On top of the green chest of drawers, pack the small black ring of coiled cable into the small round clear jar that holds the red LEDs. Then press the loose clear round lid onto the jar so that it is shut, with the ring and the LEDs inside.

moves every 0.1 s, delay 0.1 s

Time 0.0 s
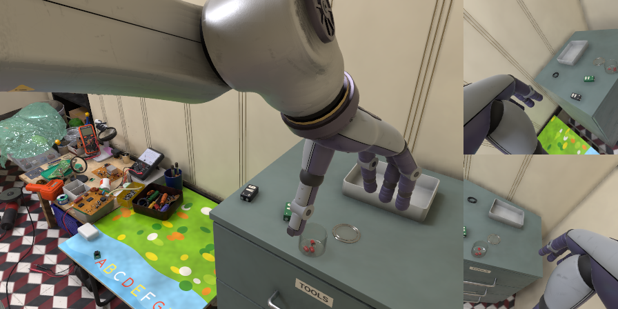C531 R531571341499600500587501550106t516488636i528615637m506616638r482616634 L456565426499600499413499451106t517512636i528385637m506384638r482384634

hold
Lm500501500
Lm500519500r501510502
Lm500542495r504541499
Lm500565476r506569479
Li500501500m500559461r505569459
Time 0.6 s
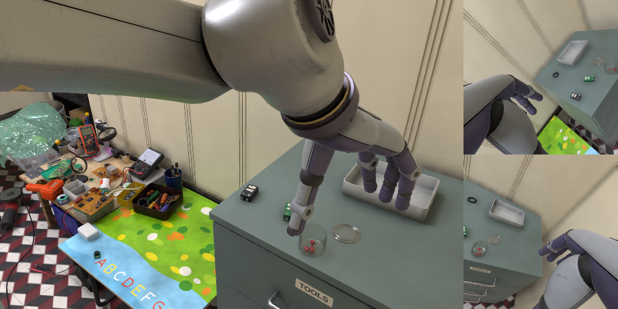C531 R531571341499600500587501550106t516488636i528615637m506616638r482616634 L456565426499600499413499451096t516512636i528385637m505414636r485410636

Lr503542463
hold
Lm500504494r500505490
Li500501500r500503491
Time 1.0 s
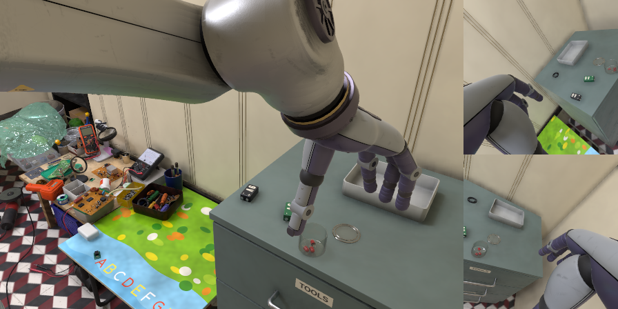C531 R531571341499600500587501550106t516488636i528615637m506616638r482616634 L456565426499600499413499450072t517512636i528386637m505463600r489466596

L504503502t500495501i499507501
L510507504
L518512507t500495501
L526516510t500496501i500503501
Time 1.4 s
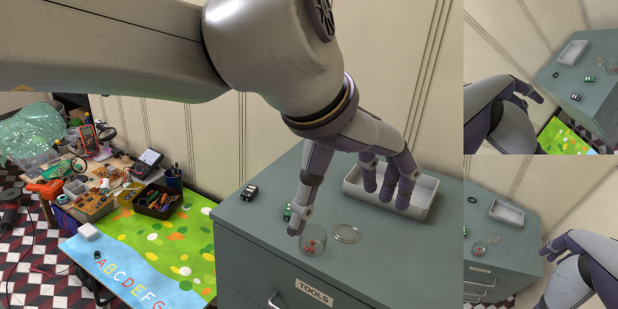C531 R531571341499600500587501550106t516488636i528615637m505616638r482616634 L459567427499600499413499451063t517508637i528392638m506464598r489469588

L532520512500501500500t500492501i500507501m500501497r500501497
L537523514t500499500i500499500m500500501r500501500
L540526516i500498499m500499501r500500501
L542526516m500499502
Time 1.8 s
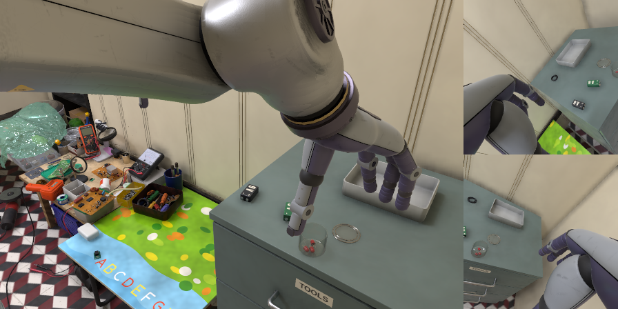C531 R531571341499600500587501550106t516488636i528615637m505616638r482616634 L473576432499600499413498451057t517503637i527395639m505464598r489470587

L542526516
L541526517501501499500
L542526517
L542525516
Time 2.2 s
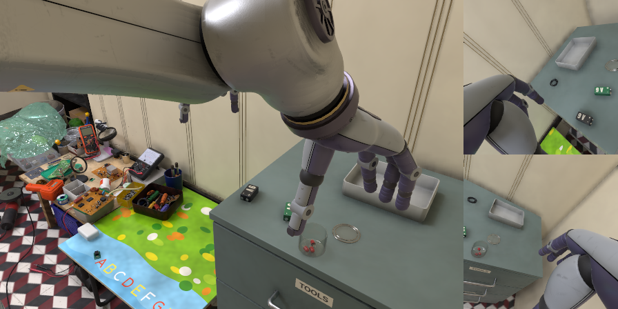C531 R531571341499600500587501550106t516488636i528615637m506616638r482616634 L491588439499600499412498452061t517505637i528393638m505463599r489469588

L542525516
L541525517
L542526517
L542526517
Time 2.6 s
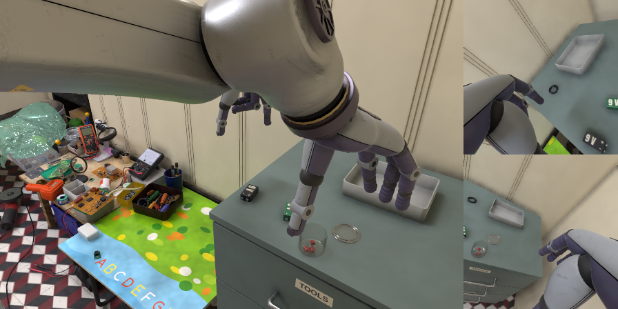C531 R531571341499600500587501550106t516488636i528615637m506616638r482616634 L509600446499600499412499452061t517505637i528393638m506463599r489469588

L542526517501501499500
L541526517
L540528516
L538531516
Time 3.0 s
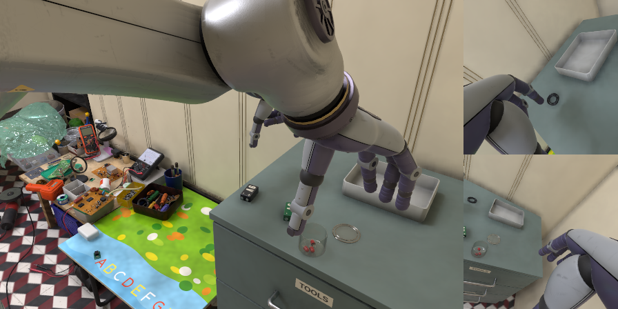C531 R531571341499600500587501550106t516488636i528615637m506616638r482616634 L527612453499600499412499453061t517505637i528393638m505463599r489469588

L532533513
L523531509
L514525506
L507519503500501499500
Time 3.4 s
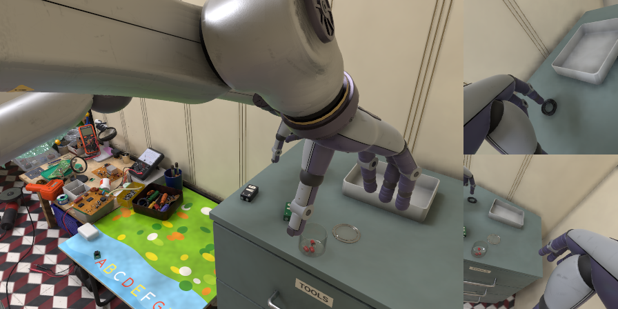C531 R531571341499600500587501550106t516488636i528615637m506616638r482616634 L539626457499600500412499453061t517505637i528393638m506463599r489469588

L503511501
L502505500
hold
L500500500
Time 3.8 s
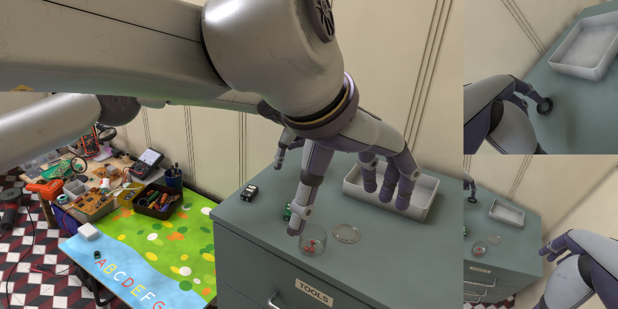C531 R531571341499600500587501550106t516488636i528615637m505616638r482616634 L541630458500600499411500454061t517505637i528393638m506463599r489469588

hold
hold
L500501501
L499503503
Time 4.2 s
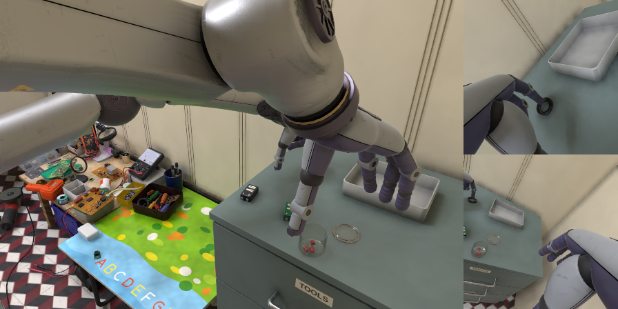C531 R531571341499600500587501550106t516488636i528615637m505616638r482616634 L541630458500600500411500454061t517505637i528393638m506463599r489469588

L498504503
L499504503
L499504503
L499505502
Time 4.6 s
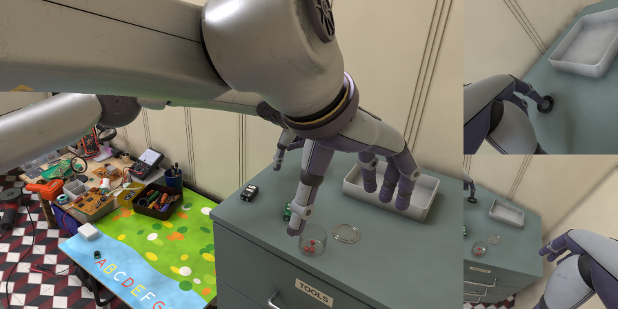C531 R531571341499600500587501550106t516488636i528615637m505616638r482616634 L540631459500600500411500454061t517505637i528393638m505463599r489469588

L499505501
L500506500
L501505500
L501505500
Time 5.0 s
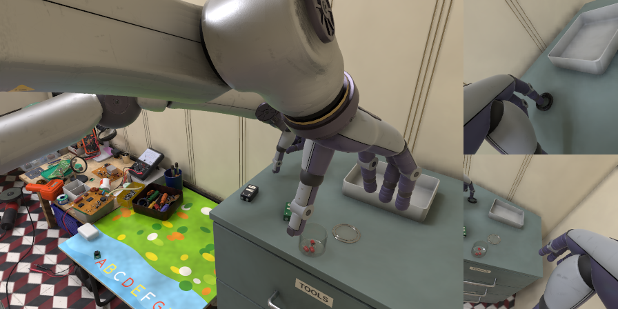C531 R531571341499600500587501550106t516488636i528615637m506616638r482616634 L540634459500600499411500454061t517505637i528393638m505463599r489469588

L500504500
L500504500
L500503500
L500504500
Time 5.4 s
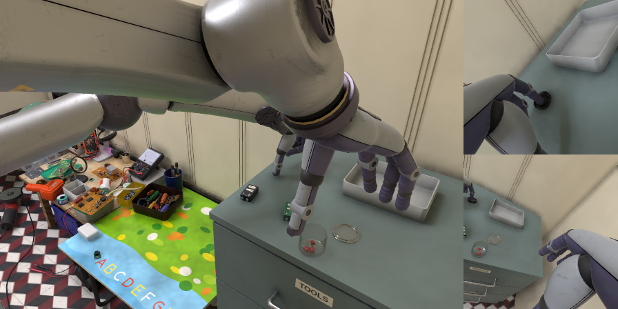C531 R531571341499600500587501550106t516488636i528615637m505616638r482616634 L540636459500600499411500454061t517505637i528393638m506463599r489469588

L500504500
L500505500
L500504500
L500500500
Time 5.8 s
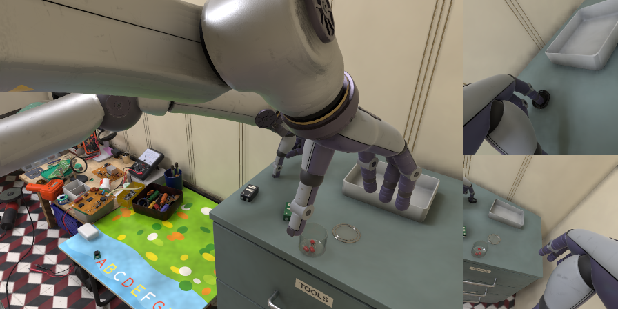C531 R531571341499600500587501550106t516488636i528615637m505616638r482616634 L540637460500600500411500454061t517506637i528393638m505463599r489469588

hold
Li500500501
hold
hold
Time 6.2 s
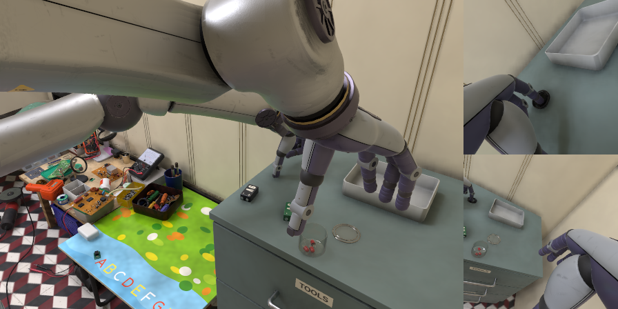C531 R531571341499600500587501550106t516488636i528615637m505616638r482616634 L540637459500600499411500454061t517505637i528392638m506463599r489469588

hold
L497500498t500498500i500501500
L493500496t500494501i500505501m500501497r500501497
L488500493501500501500t500490501i499510501m500502495r500502495
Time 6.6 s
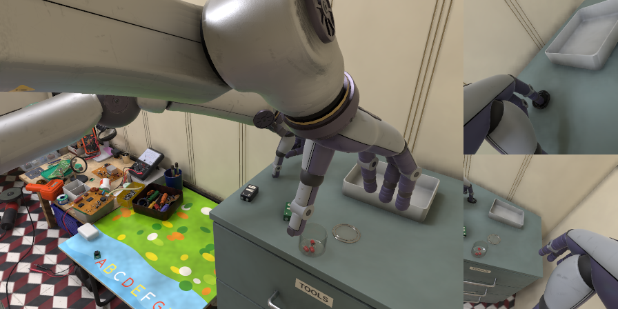C531 R531571341499600500587501550106t516488636i528615637m505616638r482616634 L539636459500600500411500454060t517504637i528393639m505463599r489469588

L485500490m500502495
L482501487i500505500m500502495r500501495
L480501487t500502500i500499500m500502495r500501495
L481502487t500505500i501497500m500502495r500501495
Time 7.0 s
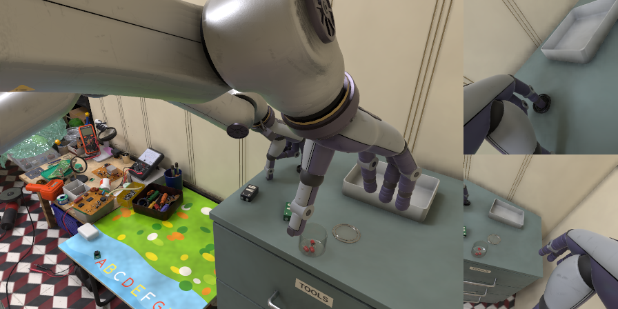C531 R531571341499600500587501550106t516488636i528615637m506616638r482616634 L532636455499600501411500454045t517495638i527401640m505466593r489471582

L484502488t500506499i501496499m500501495r500501496
L487501490t500502499i500499499m500500498r500500498
L491501493t500504499i500497499m500499501r500499501
L495497497500500499500t500504500m500499504r500499504
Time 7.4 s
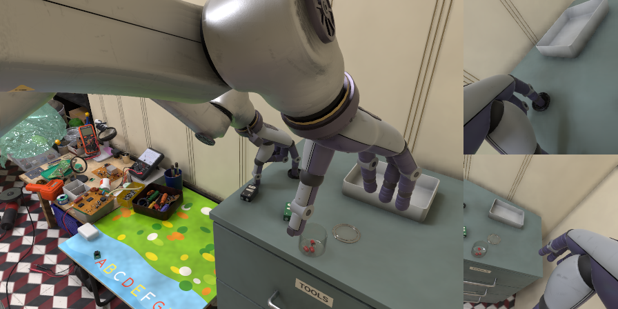C531 R531571341499600500587501550106t516488636i528615637m505616638r482616634 L525636450499600500411499454051t516500637i527397639m505467588r489472578

L498492499i500497500m500499505r500499505
L500488501t500503500i500497500m500497509r500498509
L500488500
L500493500
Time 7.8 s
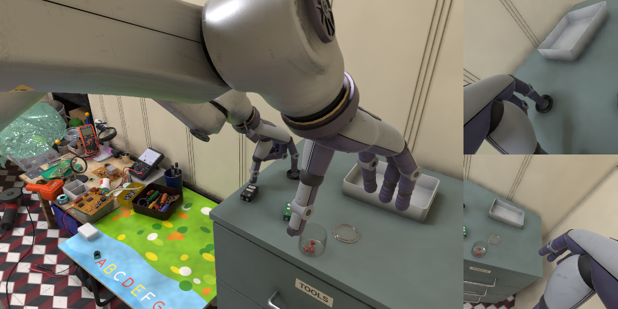C531 R531571341499600500587501550106t516488636i528615637m505616638r482616634 L525633449500600501411500454059t516504637i528393638m506465595r489470585

hold
hold
L500499500
hold
Lt500499500i500502500
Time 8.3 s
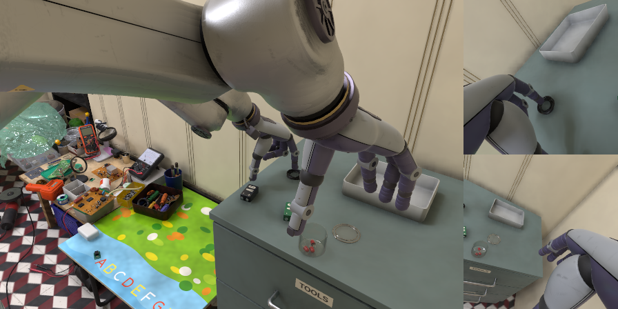C531 R531571341499600500587501550106t516488636i528615637m506616638r482616634 L525632449500600500411500454060t516505637i528393638m505464598r489469588

L502501501500499500500t500493500i499508500
L505501502500498500500t500490500i499511500
L507502504500498500500t500490500i499511498
L509503505500498500500t500492496i499510490
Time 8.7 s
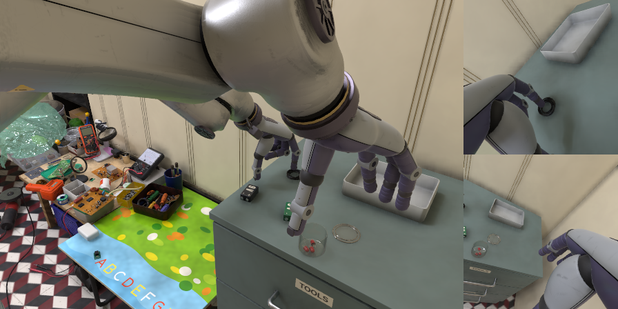C531 R531571341499600500587501550106t516488636i528615637m506616638r482616634 L526632450500600500412500452048t517497637i527402638m506464598r489469588

L512503506500497500500t500492489i499511482
L514503507500497500500t501491483i500505490
L514503508500497500500t500498492i500503491
L514503507500498500500t500498494i500500499
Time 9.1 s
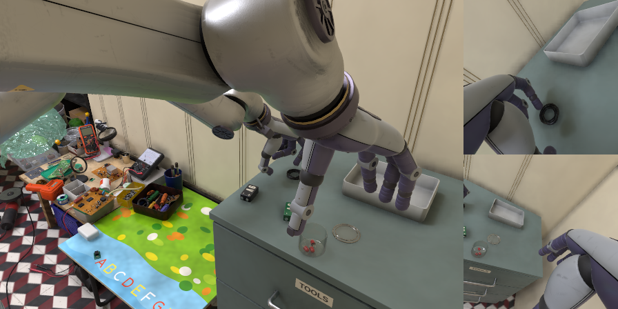C531 R531571341499600500587501550106t516488636i528615637m506616638r482616634 L531633453500600500414500449030t517485624i526413624m505464598r489469588

L512502506500498500500t500498501i500504497m500501499r500500499
L510502505500497500500t500498496i500501498m500500501r500500501
L508502504t500499499i500502499m500500499r500500499
L505502503500498500500t500497499i500503499m500501497r500501496
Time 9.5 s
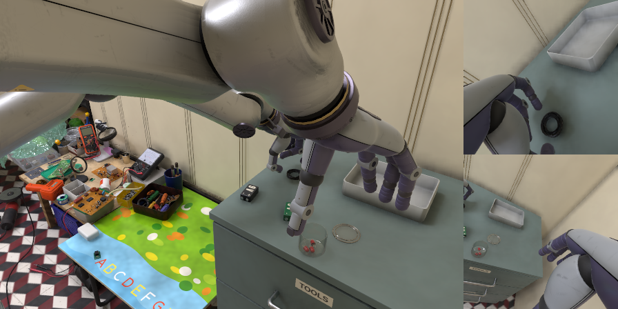C531 R531571341499600500587501550106t516488636i528615637m506616638r482616634 L536634455500600499416500446027t517483622i526415621m505464598r489469588

Lt500500498i500499500m500499500r500499500
Lm500500501r500500501
Lm500499502
Lr500500501
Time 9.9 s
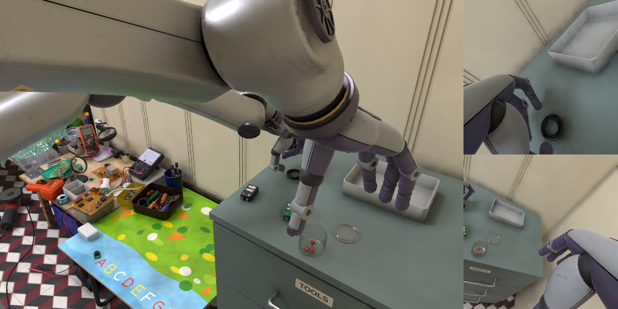C531 R531571341499600500587501550106t516488636i528615637m505616638r482616634 L537635455500600499417500445028t517483620i526415621m505464598r489469588

hold
L500502500
L500504501
L500505501
L500505501
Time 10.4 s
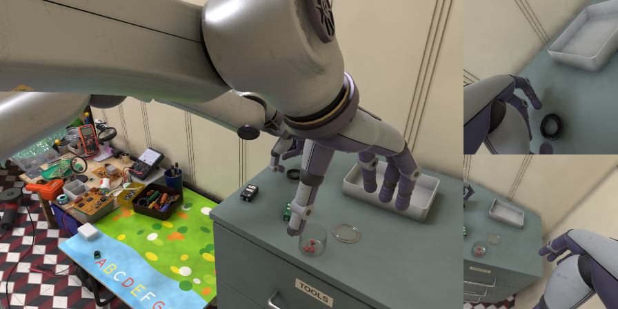C531 R531571341499600500587501550106t516488636i528615637m506616638r482616634 L537636456500600499417500445028t517483619i526414621m505463598r489469588

L500506501
L500506501
L500505500
L500505500
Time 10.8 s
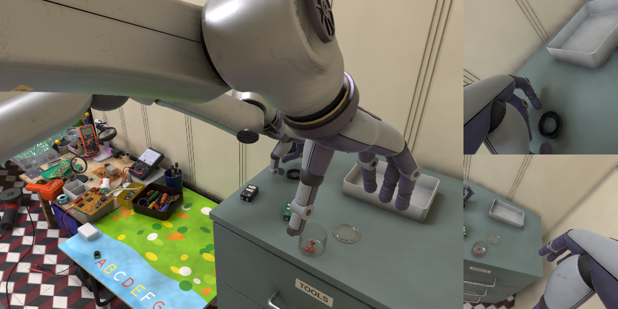C531 R531571341499600500587501550106t516488636i528615637m506616638r482616634 L537638456500600499417500444028t517483619i526414621m505463598r489469588

L500506500
L500506500
L500504500
L500504500
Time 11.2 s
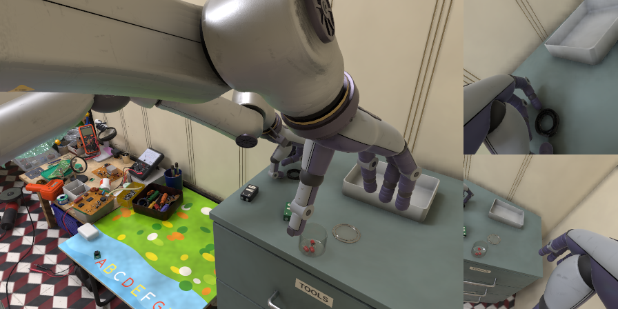C531 R531571341499600500587501550106t516488636i528615637m505616638r482616634 L537640456500600499417500445028t517483619i526414621m506463598r489469588

L500504500
L500500500i500499500
hold
hold
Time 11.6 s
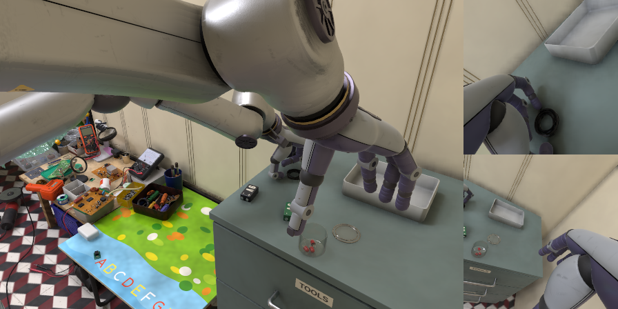C531 R531571341499600500587501550106t516488636i528615637m505616638r482616634 L537641456500600499417500444028t517483619i526414620m505463598r489469588

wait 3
Lt500497498i500502496
L500502499t500494497i500505494
L501503499
L501504499t500495497i500504497
L500503499t500496498i500503499
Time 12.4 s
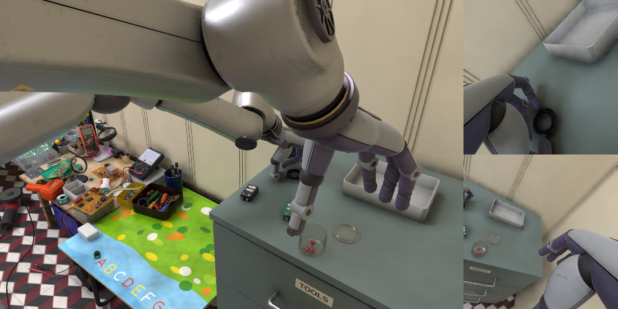C531 R531571341499600500587501550106t516488636i528615637m505616638r482616634 L537641456500600499417500445022t517479617i526418615m505463598r489469588

L500502500t500496498i499505500
Lt500496498i499505500
L500501500t500499500i500501500
Lt500497499i500502498m500501498r500501497
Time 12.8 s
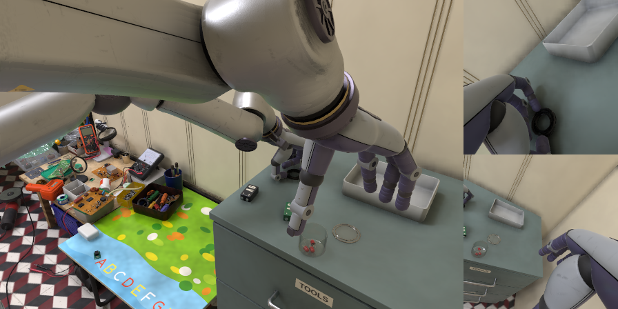C531 R531571341499600500587501550106t516488636i528615637m506616638r482616634 L537642456500600499417500445017t517476615i526422615m506463598r489469588

Lt501495499i500504497m500502495r500502495
Li500505498m500502495
Lt501494498m500502495r500501495
Lm500502495r500501495
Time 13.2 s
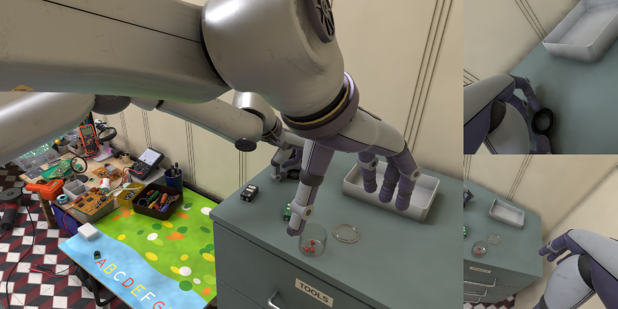C531 R531571341499600500587501550106t516488636i528615637m506616638r482616634 L537642456500600499417500445015t517475615i526422613m506465594r489471584

L500500500m500502495r500501495
L500496500500501500500m500502495r500501495
L500492498500503500500t500495499i500505499m500501495r500501495
L500484494500505500500t500496499m500501495r500501495
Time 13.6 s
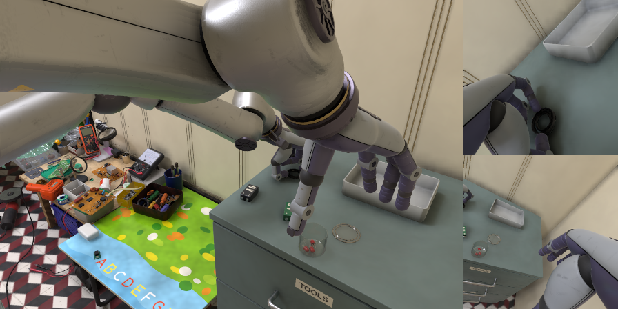C531 R531571341499600500587501550106t516488636i528615637m506616638r482616634 L537641456500600499416500445011t518473614i525423613m506467588r489472578

L500477489500505501500t500498499i500503499m500501495r500500495
L500474478500505500500t501499500m500500497r500499498
L500475467500506500500m500499500r500499501
L500480459500506500500m500499502r500499503
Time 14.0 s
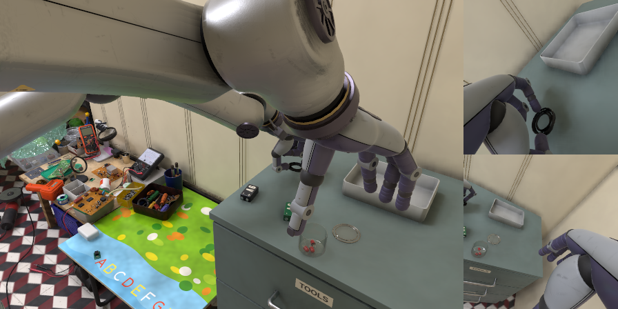C531 R531571341499600500587501550106t516488636i528615637m505616638r482616634 L537633450500600500413500451011t517473614i525423614m506469583r489472572

L500486454500505500500m500499503
L500492453500505500500t500498499
L500495451500506500500t500497499i500503499
L500498451500506500500i500504498m500500498r500500498
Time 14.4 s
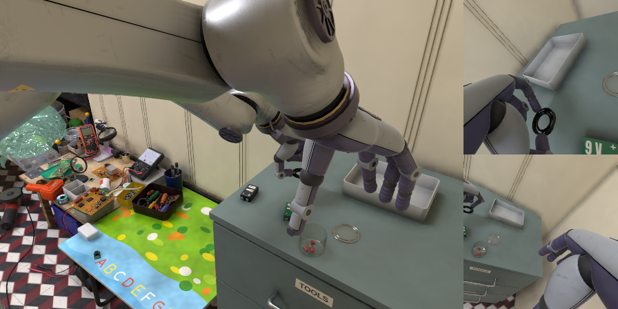C531 R531571341499600500587501550106t516488636i528615637m505616638r482616634 L537626431500600500409500459012t517473614i525424614m505467585r489471575

L500500451499505500500t501496499m500501496r500500497
L500500451499505500500i500505498m500501495r500500496
L500500452500506500500t501495499
L500501458500506500500m500500497r500501498
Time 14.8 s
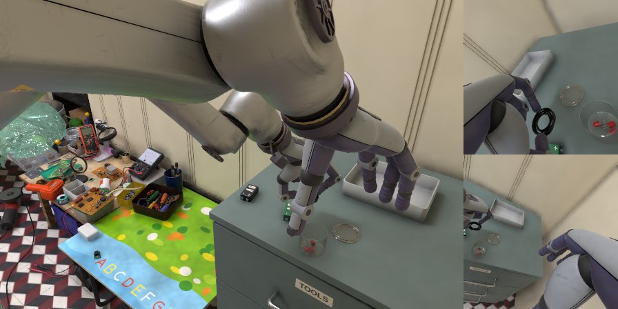C531 R531571341499600500587501550106t516488636i528615637m505616638r482616634 L537625410500600501406500466011t517473614i525424614m505468582r489471572

L500501465499505500500i500506497
L500500475499505500500
L500500482500504500500t501496499i500505497
L500500490500502500500t501498499i500503498
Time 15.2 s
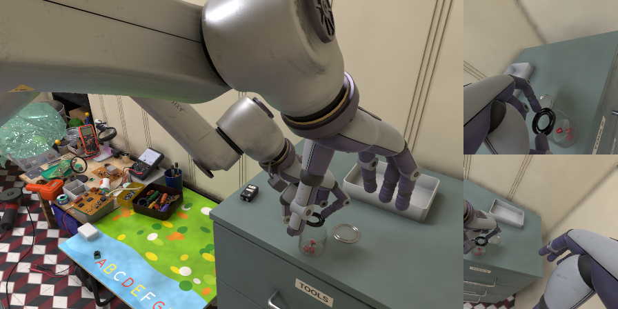C531 R531571341499600500587501550106t516488636i528615637m505616638r482616634 L537625394500600500403500474011t517473614i525424614m506468579r489472570

Lm500500503r500499502
Lt501498500m500500505r500499504
Lm500500505
L500501501m500499504r500500503
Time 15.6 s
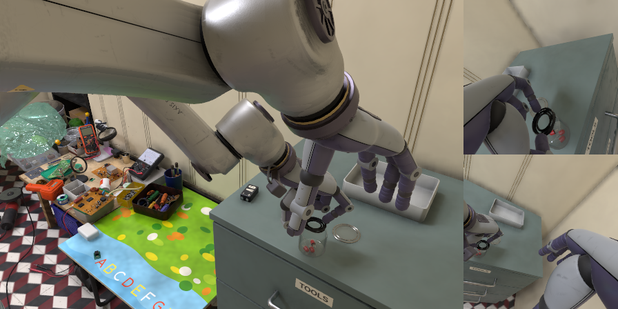C531 R531571341499600500587501550106t516488636i528615637m506616638r482616634 L537625391500600501403500476011t517473614i525424614m506468581r489472572

L501505503
L501509506499500501500
L501510506
L501509504
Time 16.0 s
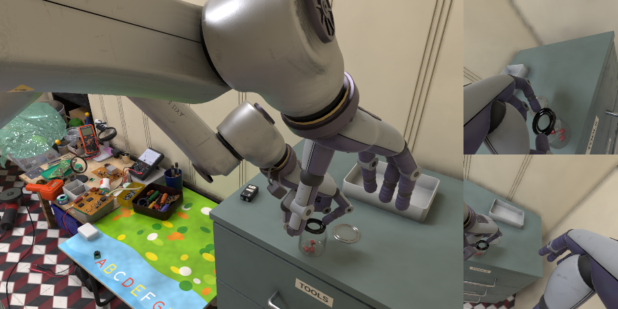C531 R531571341499600500587501550106t516488636i528615637m506616638r482616634 L537627393500600500403500476012t518474614i525424613m506467585r489472575

L501507502
L501505500m500500501r500500501
hold
hold
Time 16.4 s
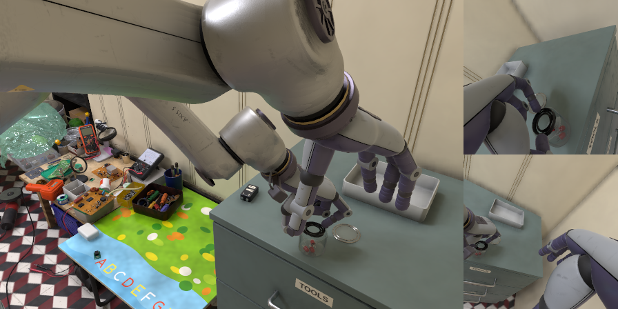C531 R531571341499600500587501550106t516488636i528615637m505616638r482616634 L537630394499600500403499476012t518474614i525424613m505467585r489472575

hold
Lt500499500i500502500
Lt500499500i500501500
L500499500t500501500i500499500
Lt500502501i500498500
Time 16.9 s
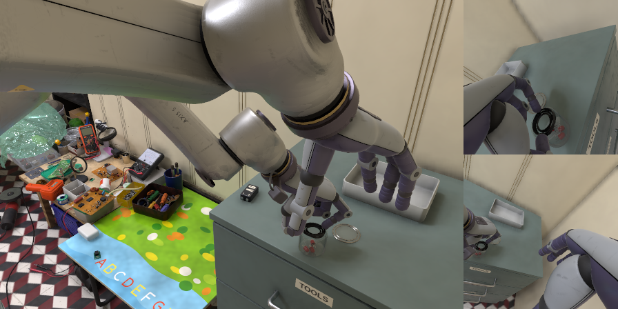C531 R531571341499600500587501550106t516488636i528615637m505616638r482616634 L537631394499600500403499476012t517474614i525424614m505467586r489472576

Li500497499
Lt500503502i500496500m500500501r500500501
Lt500506502i501495502m500499506r500499506
Lm500498509r500499509
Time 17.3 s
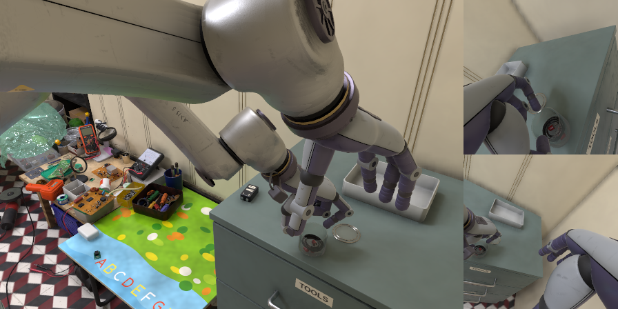C531 R531571341499600500587501550106t516488636i528615637m506616638r482616634 L537630394499600500403499476015t517476615i526421613m506467586r489472576

Li500497502m500497509r500498509
Lm500498506r500499506
Lm500498504r500499504
Lm500499502
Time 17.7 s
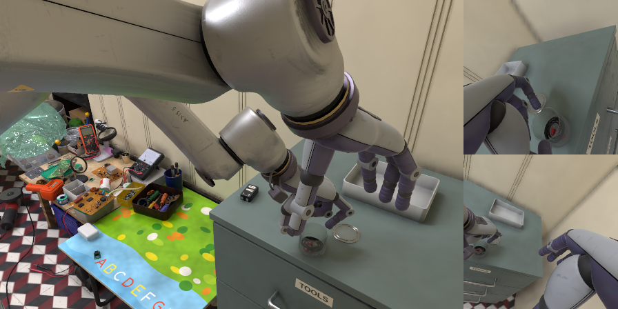C531 R531571341499600500587501550106t516488636i528615637m505616638r482616634 L537630394499600500403499476024t517481617i526417616m505464596r489470586

L500499500
hold
L500497500500501500500
L500494500500502500500
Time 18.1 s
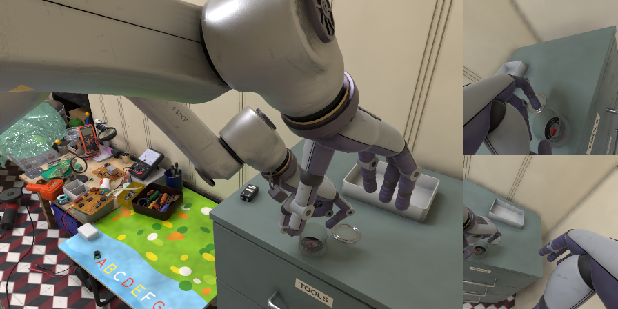C531 R531571341499600500587501550106t516488636i528615637m505616638r482616634 L537630394499600500403499476025t517481617i526416616m506464598r489470588

L503489502500503499500
L509484504500504500500
L517483508501505500500
L527488510501505500500
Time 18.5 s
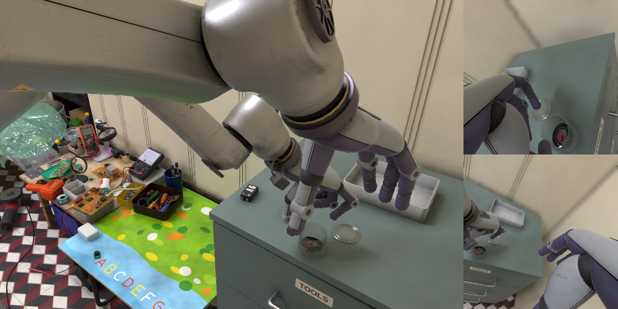C531 R531571341499600500587501550106t516488636i528615637m506616638r482616634 L540624395500600500402500481025t517481617i526416616m506464598r489470588

L531494512500505501500
L530497509500505501500
L525499509501505500500
L519500507501504499500
